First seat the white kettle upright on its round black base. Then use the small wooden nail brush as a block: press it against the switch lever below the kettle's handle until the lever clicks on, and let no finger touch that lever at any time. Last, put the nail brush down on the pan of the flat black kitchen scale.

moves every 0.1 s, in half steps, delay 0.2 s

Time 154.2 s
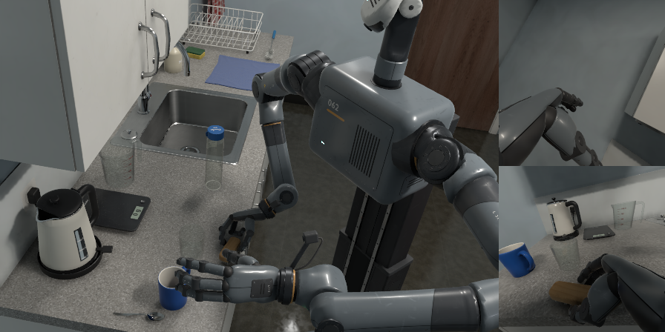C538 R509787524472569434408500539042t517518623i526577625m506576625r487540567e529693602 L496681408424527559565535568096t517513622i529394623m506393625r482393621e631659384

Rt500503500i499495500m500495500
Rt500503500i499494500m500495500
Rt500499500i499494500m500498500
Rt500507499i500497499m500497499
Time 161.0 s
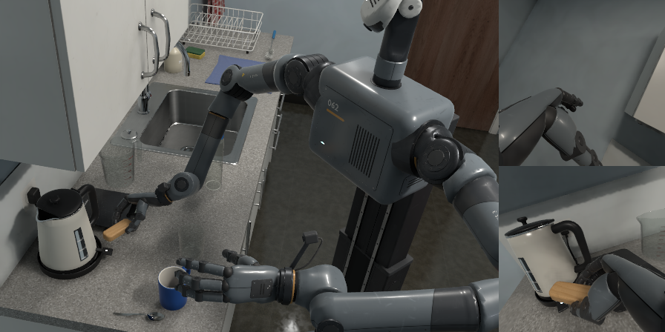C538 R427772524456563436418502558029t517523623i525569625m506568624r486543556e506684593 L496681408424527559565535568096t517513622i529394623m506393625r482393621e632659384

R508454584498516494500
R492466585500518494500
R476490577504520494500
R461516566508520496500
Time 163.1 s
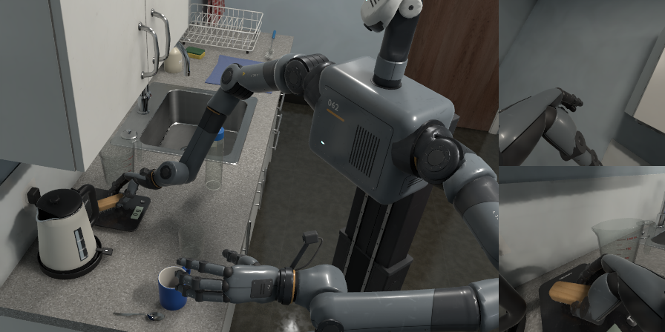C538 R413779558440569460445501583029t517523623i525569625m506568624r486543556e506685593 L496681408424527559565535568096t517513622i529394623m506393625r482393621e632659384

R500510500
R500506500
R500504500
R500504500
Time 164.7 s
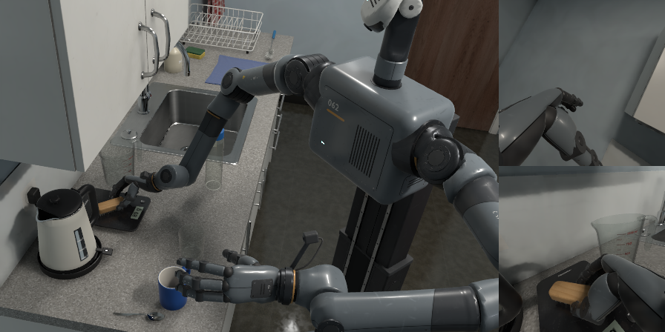C538 R414782558440569460445501583030t517522623i526569625m506568624r486543556e506687591 L496681408424527559565535568096t517513622i529394623m506393625r482393621e632659384

Rt500499500i500502500m500502500
Rt500496500i500504500m500504500r500500501
Rt500491500i501509500m500510500r500499505
Rt500489500i501512500m500513500
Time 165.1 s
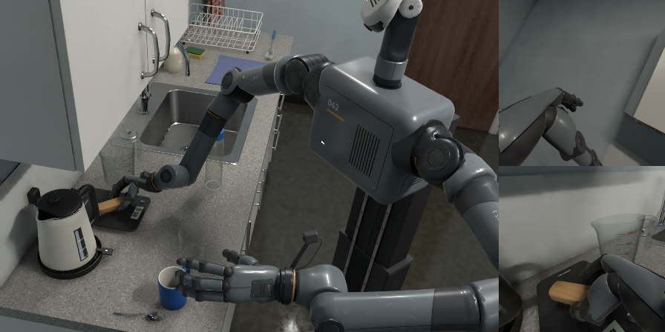C538 R414782558440569460445501583035t517520624i526571625m506571625r486543556e506687591 L496681408424527559565535568096t517513622i529394623m506393625r482393621e632659384

Rt500492500i501509500m500510500r500499505
Rr500499505
Rt500499500r500499505
Rr500499504
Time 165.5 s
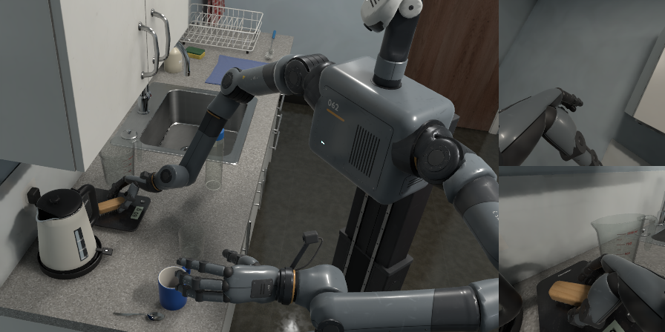C538 R414782558440569460445501583056t517510624i527583625m506583625r487542561e506687591 L496681408424527559565535568096t517513622i529394623m506393625r482393621e632659384

R502492502
R506480502t500501500
R510462505
R516446507r500500501
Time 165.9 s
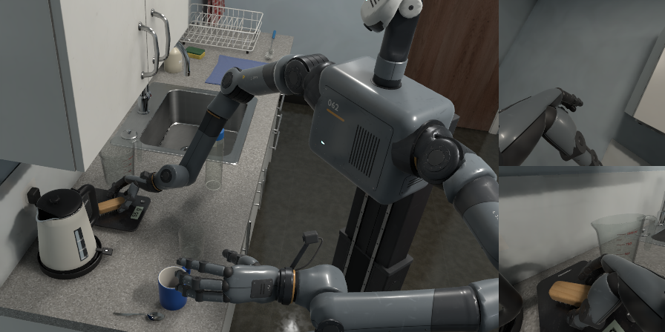C538 R414782558440569460445501583059t517509624i527584625m506584625r487541566e506687592 L496681408424527559565535568096t517513622i529394623m506393625r482393621e632659384

R526430503
R536418496
R542410492
R545412488
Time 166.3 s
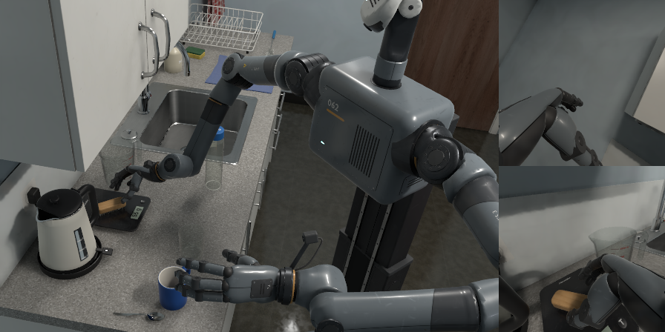C538 R418770560440569460445501584058t517509624i527584625m506584625r487541567e506676598 L496681408424527559565535567096t517513622i529394623m506393625r482393621e631659384

R537426488
R526450493
R512474497
R504492500
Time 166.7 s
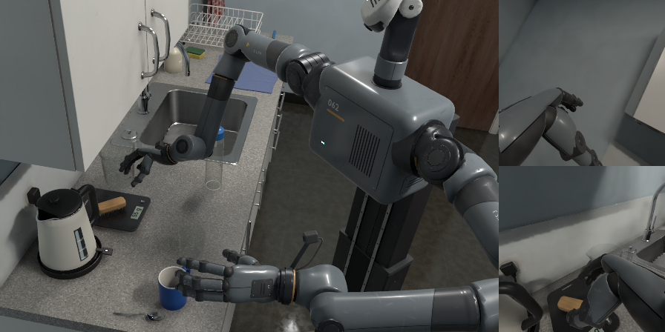C538 R427752558440569460445501583058t517509624i527584625m506584625r487541567e506657604 L496681408424527559565535567096t517513622i529394623m506393625r482393621e631659384

hold
hold
hold
R500498498
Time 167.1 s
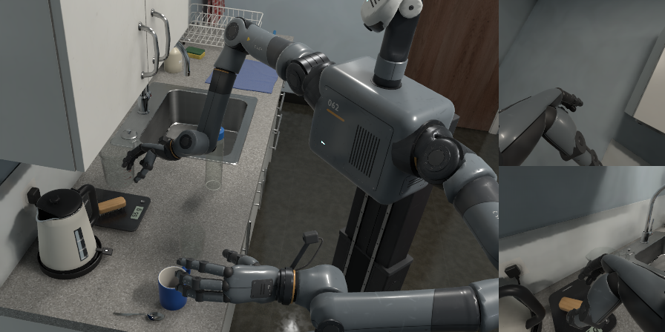C538 R429749557440569460445501583058t517509624i527584625m506584625r487541567e506653604 L496681408424527559565535568096t517513622i529394623m506393625r482393621e632659384

hold
hold
hold
hold
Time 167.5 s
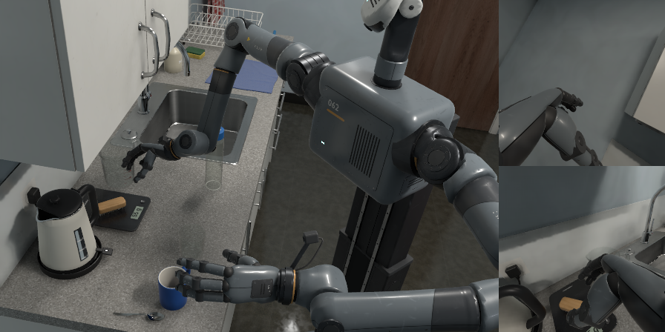C538 R429749557440569460445501583058t517509624i527584625m506584625r487541567e506653604 L496681408424527559565535568096t517513622i529394623m506393625r482393621e632659384

hold
hold
hold
hold
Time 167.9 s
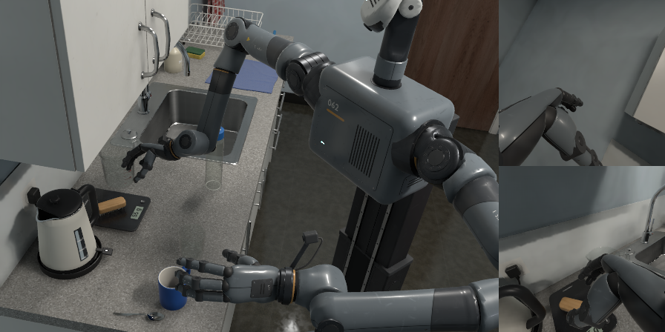C538 R428749557440569460445501583058t517509624i527584625m506584625r487541567e506653604 L496681408424527559565535568096t517513622i529394623m506393625r482393621e632659384

hold
hold
hold
hold
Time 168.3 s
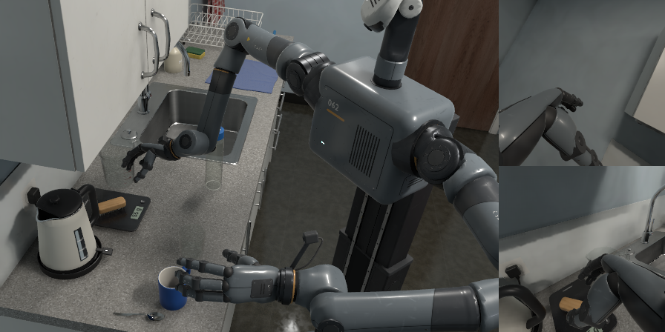C538 R428749557440569460445501583058t517509624i527584625m506584625r487541567e506653604 L496681408424527559565535568096t517513622i529394623m506393625r482393621e632659384

done
